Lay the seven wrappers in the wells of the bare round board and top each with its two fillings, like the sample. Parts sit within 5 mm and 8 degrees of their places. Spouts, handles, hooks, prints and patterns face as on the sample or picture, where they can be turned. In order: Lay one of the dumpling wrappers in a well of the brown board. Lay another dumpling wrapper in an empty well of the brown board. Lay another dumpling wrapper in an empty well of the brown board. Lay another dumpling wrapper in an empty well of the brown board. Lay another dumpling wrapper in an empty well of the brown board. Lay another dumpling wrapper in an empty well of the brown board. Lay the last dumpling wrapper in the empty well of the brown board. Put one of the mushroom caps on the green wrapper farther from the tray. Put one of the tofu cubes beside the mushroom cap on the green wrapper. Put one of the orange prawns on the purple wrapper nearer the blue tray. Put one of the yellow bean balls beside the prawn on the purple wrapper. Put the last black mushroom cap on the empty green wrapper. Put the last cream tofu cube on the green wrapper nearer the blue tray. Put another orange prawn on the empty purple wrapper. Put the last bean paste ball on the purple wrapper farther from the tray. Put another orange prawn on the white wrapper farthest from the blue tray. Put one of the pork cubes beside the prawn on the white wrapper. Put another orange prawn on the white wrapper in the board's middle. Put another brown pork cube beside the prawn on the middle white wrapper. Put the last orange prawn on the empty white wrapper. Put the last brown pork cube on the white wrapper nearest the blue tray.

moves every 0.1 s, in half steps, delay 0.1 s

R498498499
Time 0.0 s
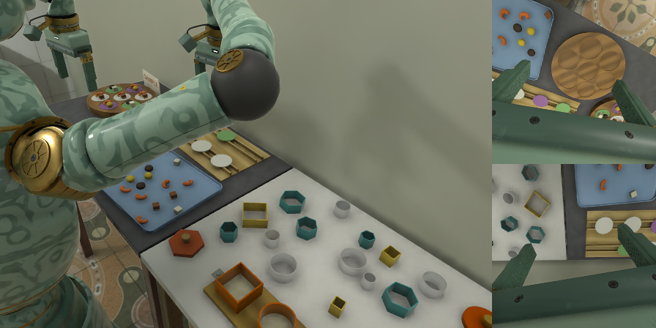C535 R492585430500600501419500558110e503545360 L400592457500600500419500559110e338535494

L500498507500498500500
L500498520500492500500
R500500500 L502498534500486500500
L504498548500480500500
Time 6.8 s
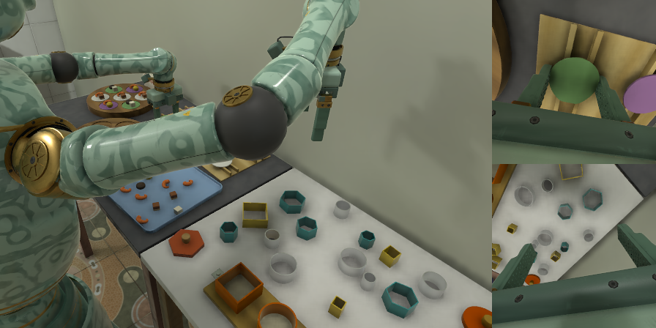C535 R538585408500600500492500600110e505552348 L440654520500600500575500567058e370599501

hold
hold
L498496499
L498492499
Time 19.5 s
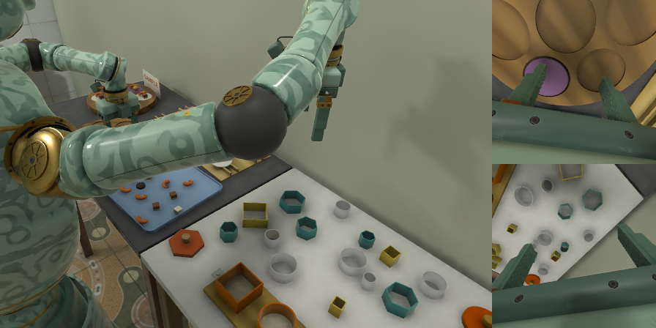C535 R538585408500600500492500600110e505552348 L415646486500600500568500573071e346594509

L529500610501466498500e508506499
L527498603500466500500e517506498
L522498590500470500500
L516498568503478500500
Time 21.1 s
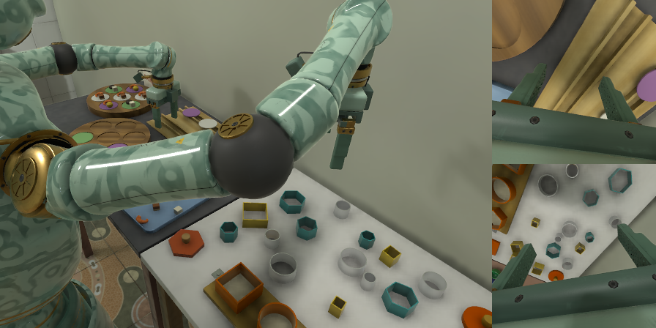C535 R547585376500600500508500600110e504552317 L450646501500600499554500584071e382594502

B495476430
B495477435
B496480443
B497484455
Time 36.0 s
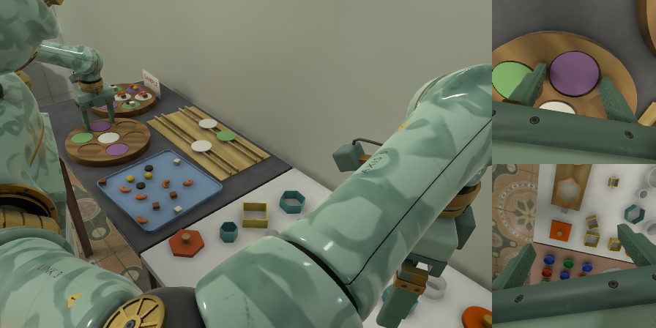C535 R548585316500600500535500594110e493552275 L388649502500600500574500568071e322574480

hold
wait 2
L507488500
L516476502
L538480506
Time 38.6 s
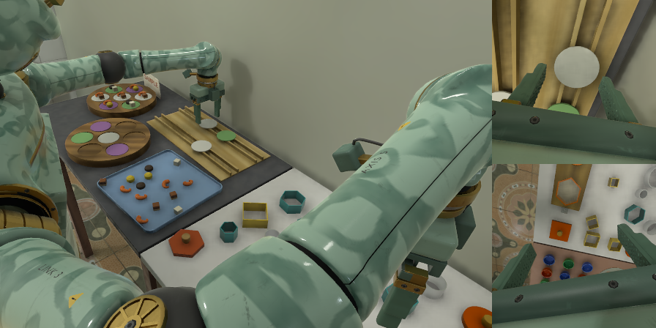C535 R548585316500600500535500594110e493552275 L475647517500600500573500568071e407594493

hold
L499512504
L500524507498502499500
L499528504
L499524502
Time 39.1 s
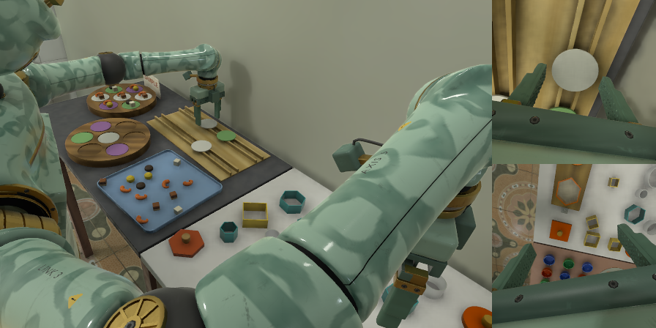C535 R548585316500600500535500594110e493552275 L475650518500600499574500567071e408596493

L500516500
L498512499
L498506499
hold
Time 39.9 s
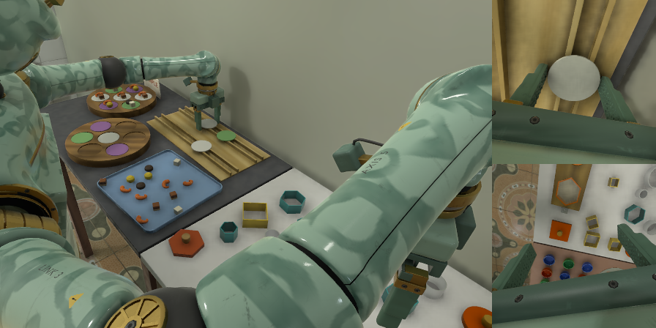C535 R548585316500600500535500594110e493552275 L475654518501600500574500567058e407598493

hold
hold
hold
L498492499
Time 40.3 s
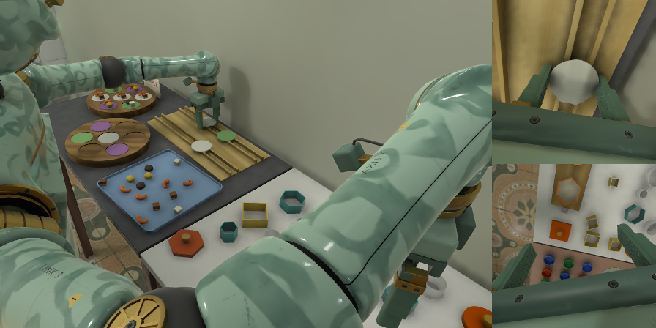C535 R548585316500600500535500594110e493552275 L475654518501600500574499567058e407598493

L497486500500500503500
L496478499
L491472496
L481470495
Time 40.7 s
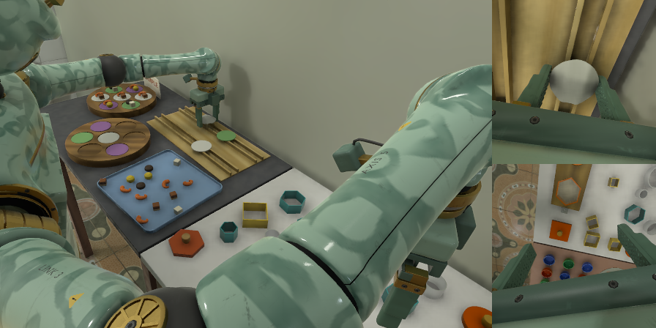C535 R548585316500600500535500594110e493552275 L474650518500600500574500567058e407596493

L471474495
L457484490
L442492486
L424496485
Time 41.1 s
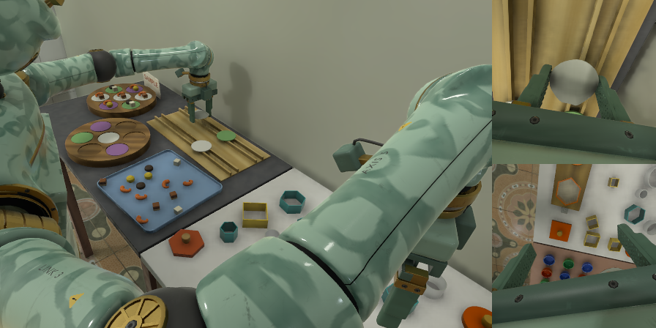C535 R548585316500600500535500594110e493552275 L466646516500600501574500567058e396595497

L409498481
L394500477
L385498476
L382498473
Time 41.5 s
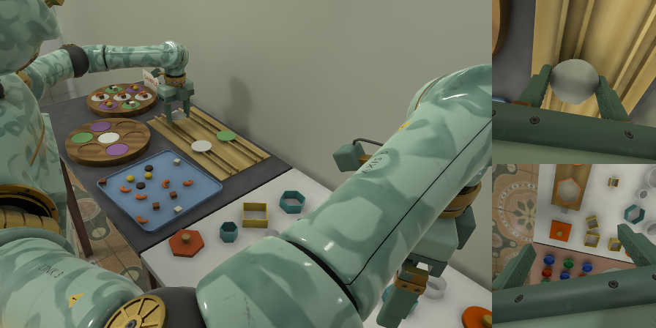C535 R548585316500600500535500594110e493552275 L444646512500600501574499567058e373593500

L384500474
L390500476
L400500479
L416500481
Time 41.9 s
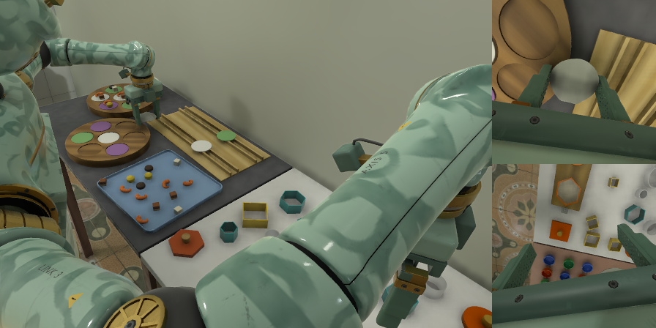C535 R548585316500600500535500594110e493552275 L421646507500600501574500567058e349586497

L431500485
L448500488
L465500493500498500500
L478500496
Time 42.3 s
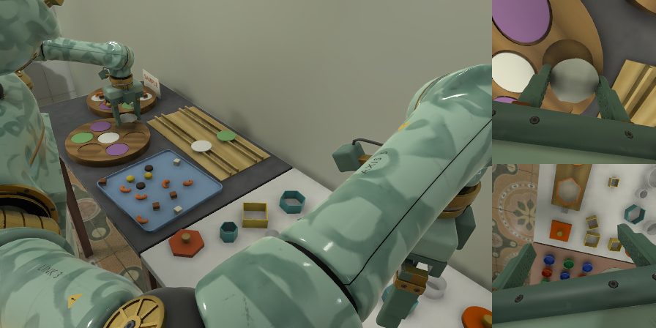C535 R548585316500600500535500594110e493552275 L409646504500600500574500568058e339581492

L487500498
L494498498
hold
hold
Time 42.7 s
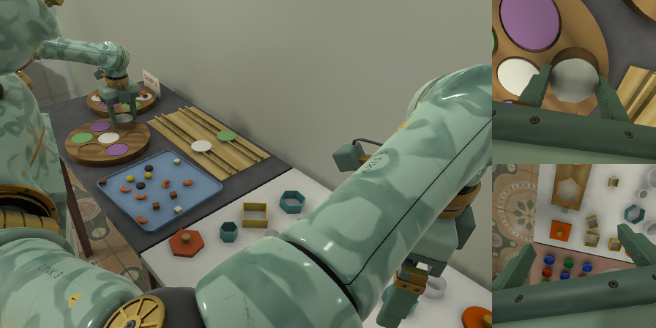C535 R548585316500600500535500594110e493552275 L408646504500600500573500568058e337580491

L500500500
hold
L499506502
L499512502498502499500
L500512500
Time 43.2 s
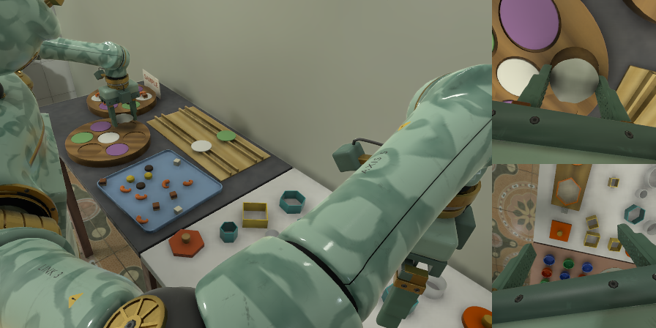C535 R548585316500600500535500594110e493552275 L408647504500600500574500568058e338581491

L500510500
L498508499
L498506499500500500504
hold
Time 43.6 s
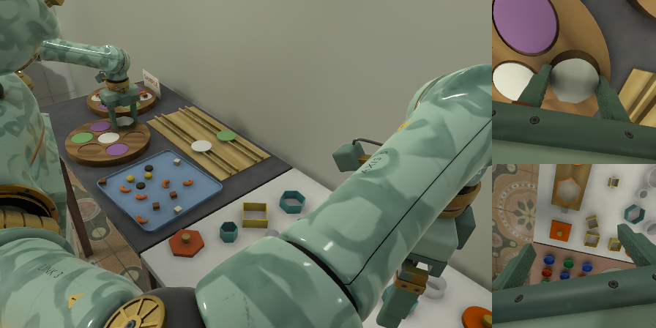C535 R548585316500600500535500594110e493552275 L408649504500600499574500567058e338581491

L500500500500500500507
hold
L500498500500500500506
hold
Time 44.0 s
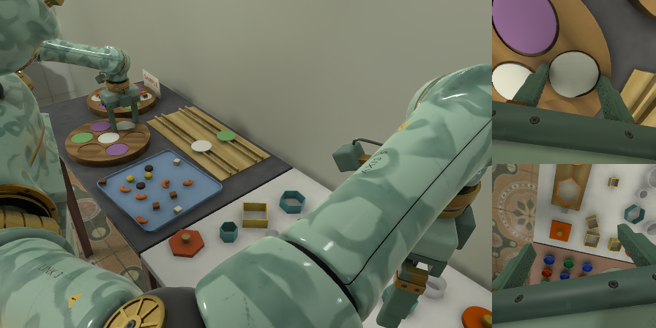C535 R548585316500600500535500594110e493552275 L408649504500600499574500567071e338581492

hold
hold
L503486500503498500500
L513476500
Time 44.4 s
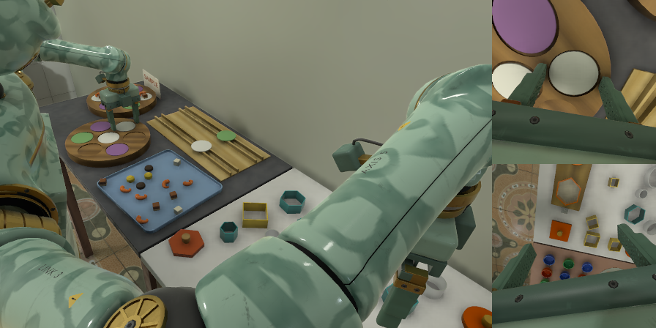C535 R548585316500600500535500594110e493552275 L408649504500600500574500567071e338581492

L537480498500500500500
L562490494
L585496494
L598500494e594534531
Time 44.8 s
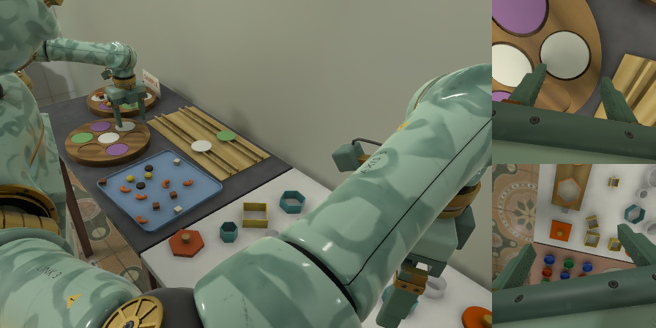C535 R548585316500600500535500594110e493552275 L418646504500600500574500568071e349586496

L606500493
L613498493
L614500492
L614498492
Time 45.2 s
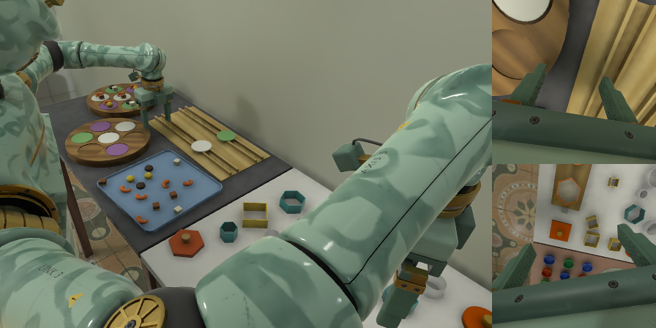C535 R548585316500600500535500594110e493552275 L441646502500600500574500568071e372592500

L614500492
L616500493
L616500493
L612500492
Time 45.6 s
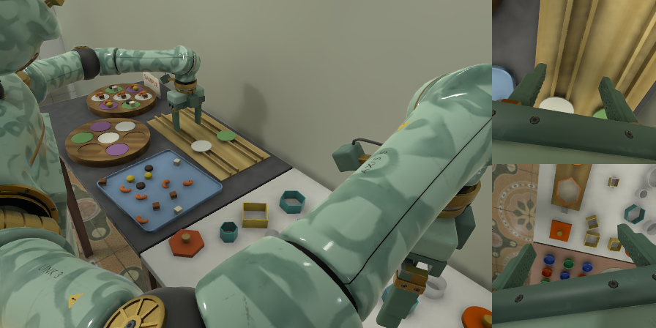C535 R548585316500600500535500594110e493552275 L466646501500600500574501568071e398595497

L602502492
L588504494
L568504496
L546506500
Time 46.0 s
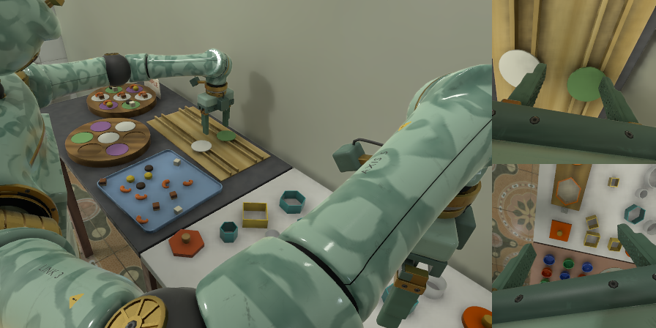C535 R548585316500600500535500594110e493552275 L487646499499600500574501568071e418595487

L520504500
L504502501
hold
hold
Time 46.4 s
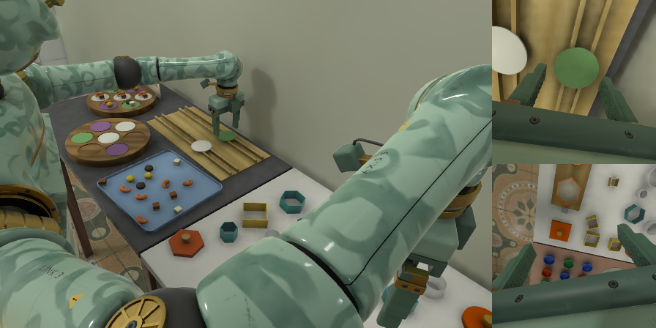C535 R548585316500600500535500594110e493552275 L492647499500600500574500568071e421595485

L500512503
L501524506
L501528506
L500524500
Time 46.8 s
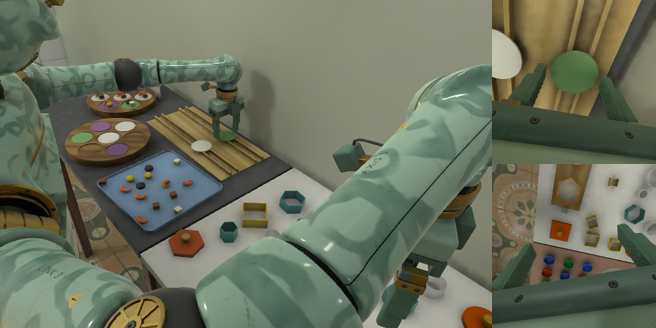C535 R548585316500600500535500594110e493552275 L492651500500600500574500568071e421597485

L498518499
L497512500
hold
L500500500
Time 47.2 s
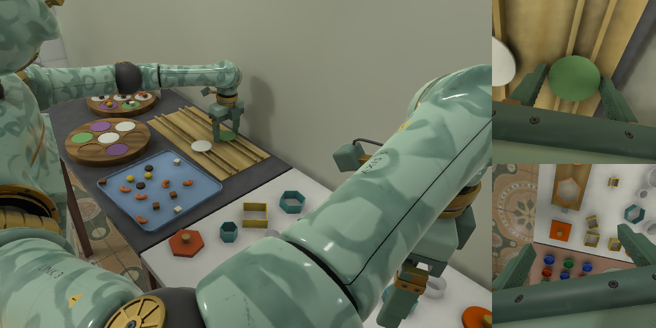C535 R548585316500600500535500594110e493552275 L492654500500600500574500568071e421598484

L500498500500500500487
hold
hold
hold
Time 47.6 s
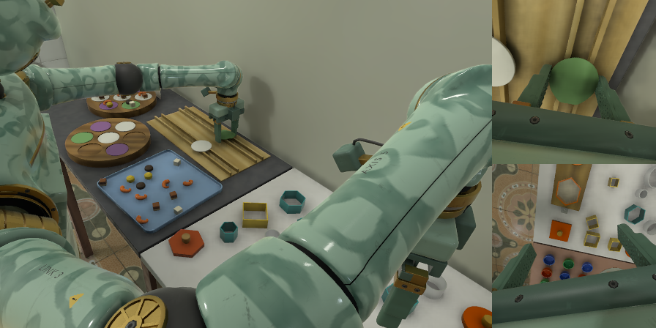C535 R548585316500600500535500594110e493552275 L492654500500600500574500568058e421598484

hold
hold
L498492499
L498486499
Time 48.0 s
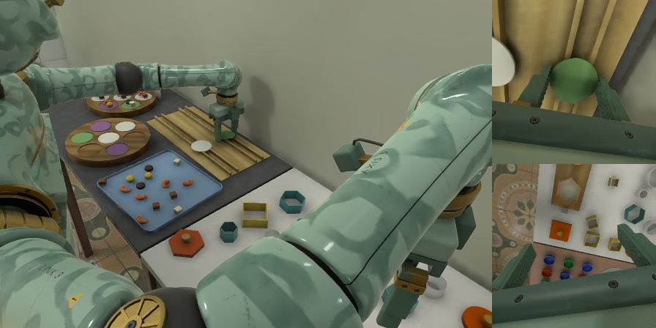C535 R548585316500600500535500594110e493552275 L492654500500600500574500568058e421598484

L496476499
L491470498
L484472498
L475476496
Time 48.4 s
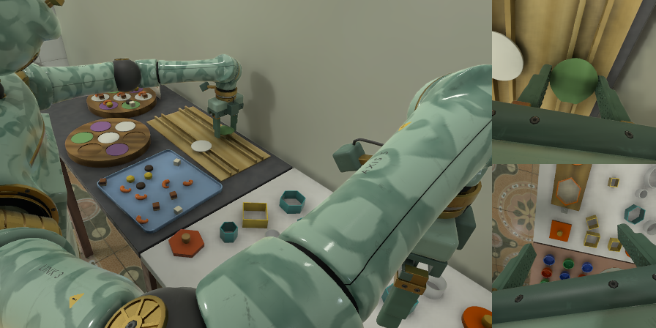C535 R548585316500600500535500594110e493552275 L490648499500600500574500568058e419596486

L464484495
L450490492
L433496489
L418498485
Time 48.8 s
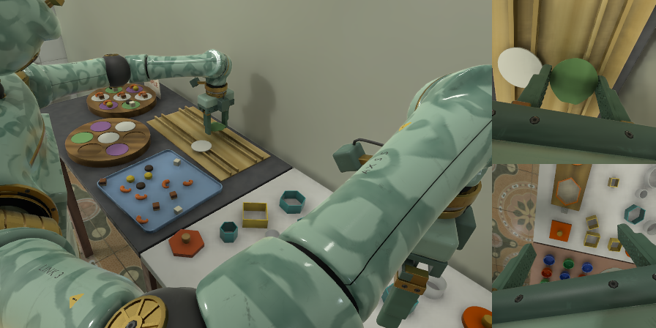C535 R548585316500600500535500594110e493552275 L480646498501600501574499568058e408596493

L405500483
L395500483
L388500482
L383500482
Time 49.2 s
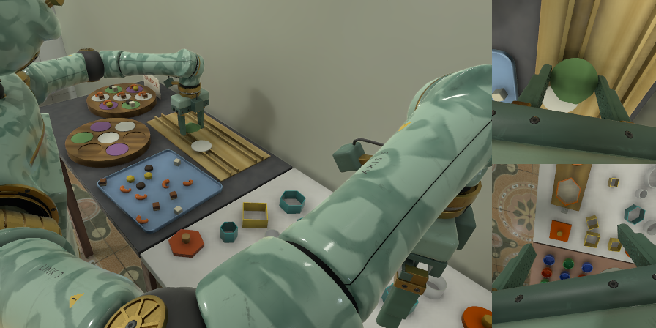C535 R548585316500600500535500594110e493552275 L458646495501600501574499568058e386595499

L385500480
L389500481
L399500484
L411500485
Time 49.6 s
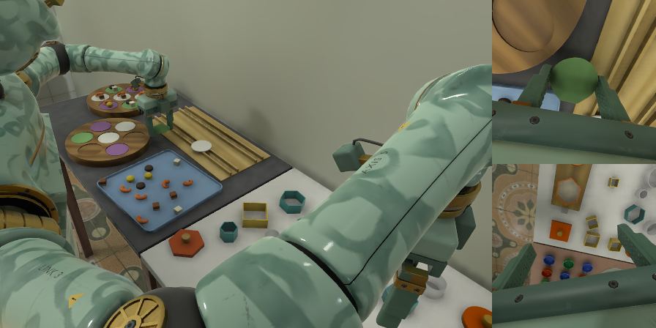C535 R548585316500600500535500594110e493552275 L435646491501600501574499568058e363591500

L427500487
L442500491
L456500495
L469500494
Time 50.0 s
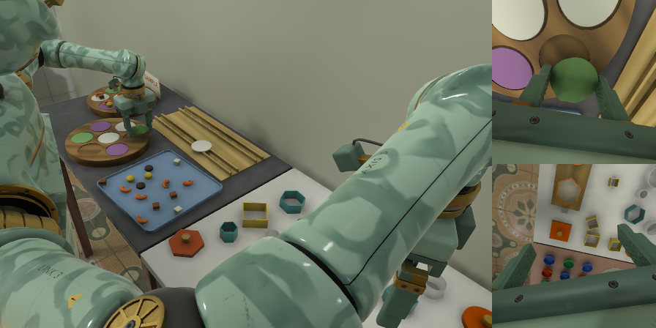C535 R548585316500600500535500594110e493552275 L422646488500600500574499568058e350587497

L480500497
L488498499
hold
hold
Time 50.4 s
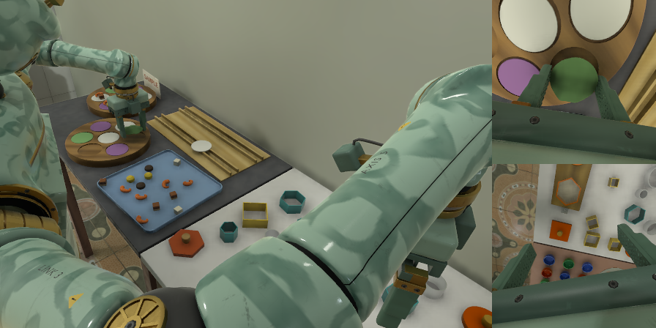C535 R548585316500600500535500594110e493552275 L419646488500600500574500568058e347586496

L500500500
hold
hold
L500506500
L500510500
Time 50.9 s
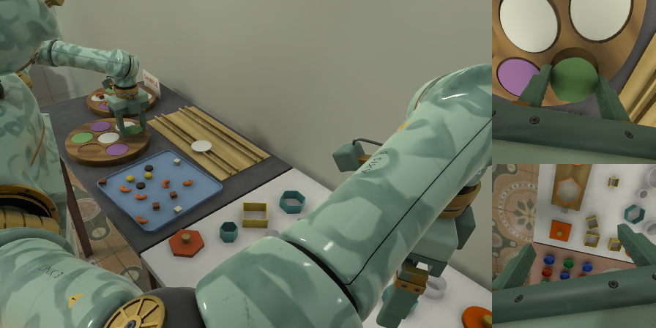C535 R548585316500600500535500594110e493552275 L419646488500600500574500568058e347586496

L500512500
L498512499
L498508499
L498504499500500500504
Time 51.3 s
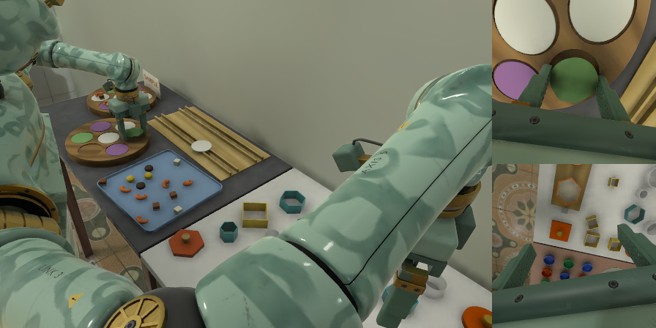C535 R548585316500600500535500594110e493552275 L419649488500600500574500568058e348586496

hold
L500500500500500500505
hold
L499500502500500500506
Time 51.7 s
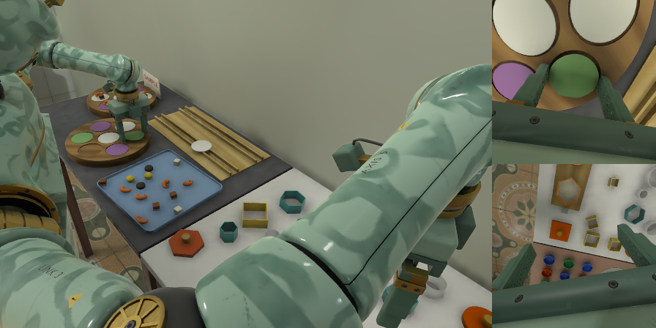C535 R548585316500600500535500594110e493552275 L419649488500600500574500568065e348586496

hold
hold
hold
L504486498
